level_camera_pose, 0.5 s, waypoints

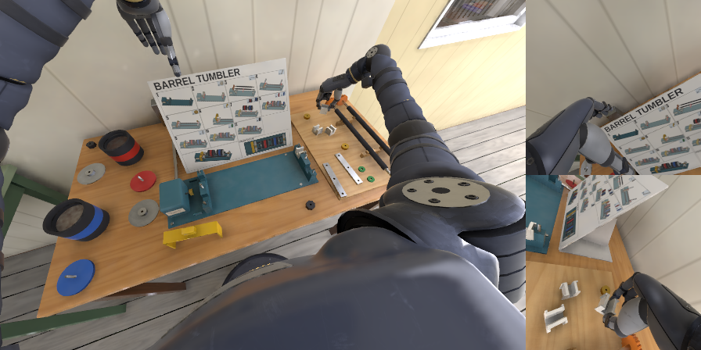R 255 474 623, -1 100 0, -96 -1 28, 11, tips 15 28 124, 16 64 125, 7 44 65, -10 42 57, -22 41 52. L -215 208 450, 0 100 0, 43 0 -90, 96, tips 15 12 123, 21 -106 124, 4 -106 125, -13 -107 122, -28 -104 102. Base. Camera 1387, 0 85 52, 100 0 0
R564618406499600500404499528011t500500500i500500500m500500500r500500500l500500500 L446552362500600500543500410096t500500500i500500500m500500500r500500500l500500500 B500500500

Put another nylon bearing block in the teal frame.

R555606380492600495400492505000t501517496i501484494m500501498
